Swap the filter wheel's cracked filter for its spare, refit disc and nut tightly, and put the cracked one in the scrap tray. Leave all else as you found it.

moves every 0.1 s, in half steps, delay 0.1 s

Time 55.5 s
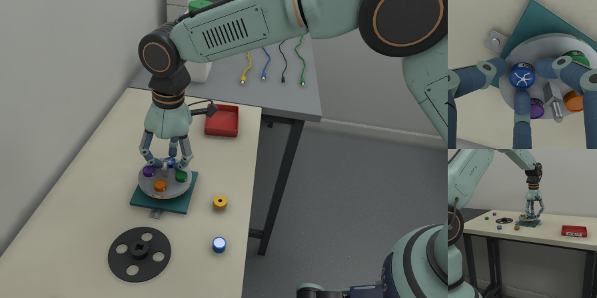C541 R483623381500600499486499401032t500475646i520511646m479512646e559527354

R500504500501500498500t500505500i496498500m505498500
Rt500505500i496498500m505497500
Rt500499500i501500500m504497500
Rt500502499i498499499m502499499
R501506498500500500500t500507497i493496497m506496497
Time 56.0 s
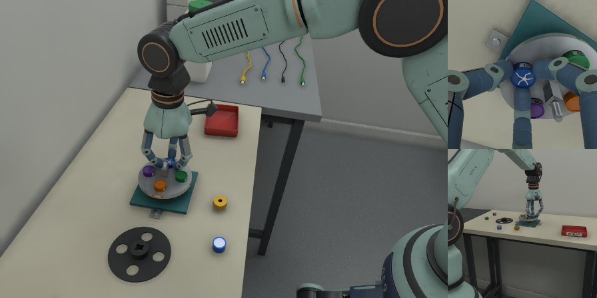C541 R483622381500600500486500401023t500481647i518510647m484509647e558527354

Rt500511495i487493494m511494494
R501504498t500512494i486492493m513493493
Rt500512495
Rt500511495i488493494m512494494
hold
hold
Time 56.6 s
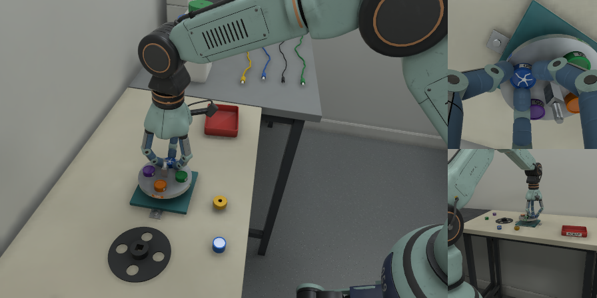C541 R483623381500600501486501401020t500482646i516509646m485508646e559527354

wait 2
R500500497
R500492497
R500474500
R502456501
R503448505500502500500
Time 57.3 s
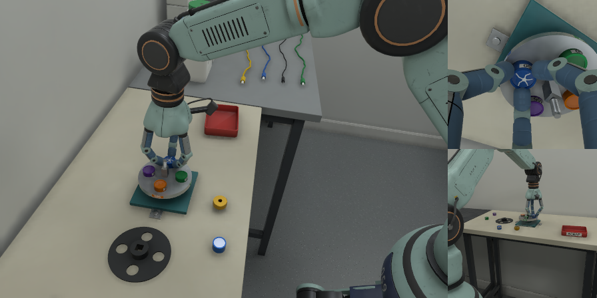C541 R483620381500600500486500401020t500482646i517509646m485509646e559527354

R507450513500506500500
R518466535500516500500
R530484558500528500500
R539492573500534500500
R542496581500536500500
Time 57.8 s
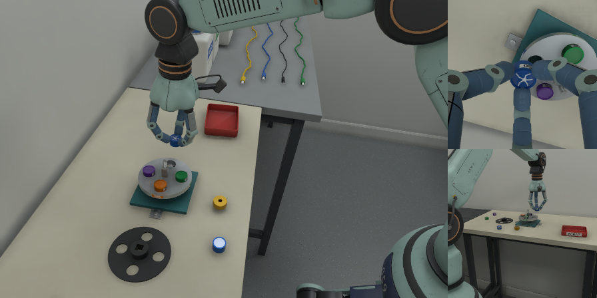C541 R487610388500600500474500403020t500482646i517509646m485509646e563523356

R546500586500538500500
R546506589500538500500
R544510585500536500500
R542512578500536500500
R539514573501536498500
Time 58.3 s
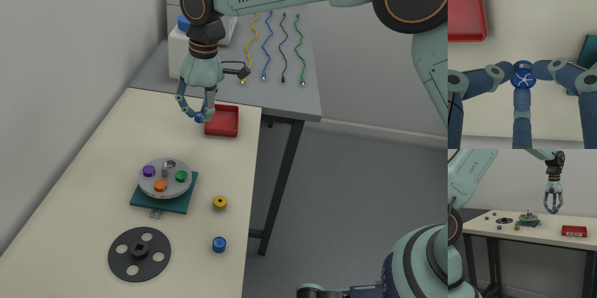C541 R499611412500600500442500418020t500482646i517509646m485509646e567523365

R539518573501538498500
R539520573500536500500
R537520569500532500500
R528516554500526500500
R519512536500518500500
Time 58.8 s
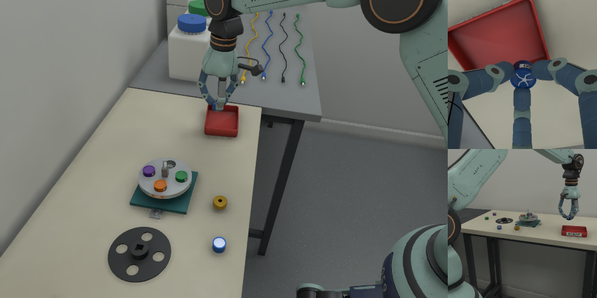C541 R509615432500600500418500442020t500482646i517509646m485509646e569528374

R510506519503510500500
hold
hold
hold
R494518501
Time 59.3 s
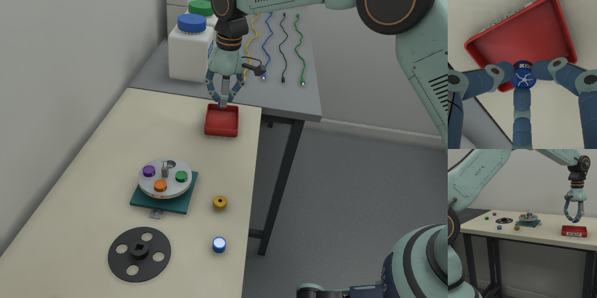C541 R512617437500600500414500450020t500482646i517509646m485509646e569529377

R492540501
R493552502
R497552500
R498542499
R500528500i488492493m512495494
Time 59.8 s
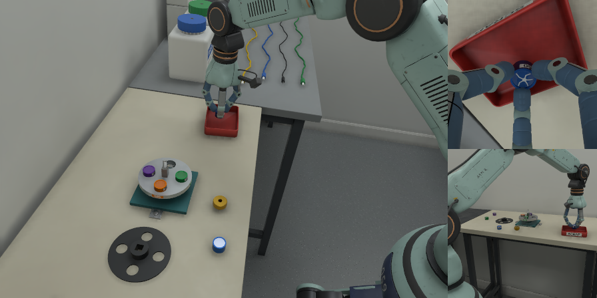C541 R510627437500600500414500450020t500482646i517509646m485509646e566533379

R500514500
hold
hold
Rt500508497i490494496m509495496
Rt500503499i496498499m503498499
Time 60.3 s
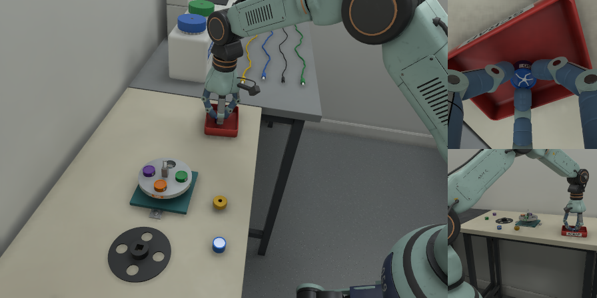C541 R510631437500600501414500450020t500483646i517509646m485509646e566534380

R500500500t500499500i501501500m499500500
Rt500497500i502502500m497501500
R500500500t500497500i503501500m497502500
hold
Ri500500499
